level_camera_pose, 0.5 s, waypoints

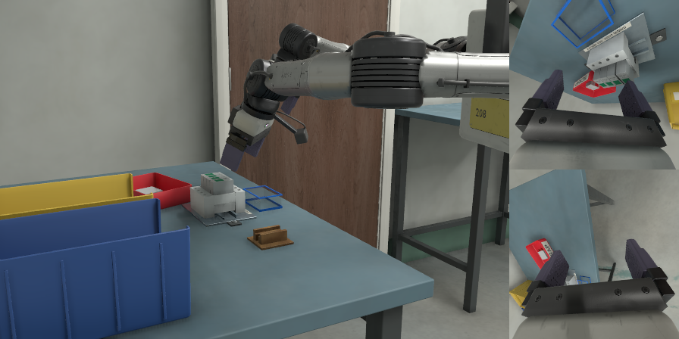R 39 173 1416, -40 91 13, 84 30 46, 94. L -32 242 1103, -35 91 24, -40 8 -91, 91. Base. Camera 360, 0 24 97, 100 1 0
R510543604460591513584530546094 L492561526465591524460508409091 B500500500

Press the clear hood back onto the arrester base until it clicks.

R510543604461591512584530545094 L496563528463593507411467468094
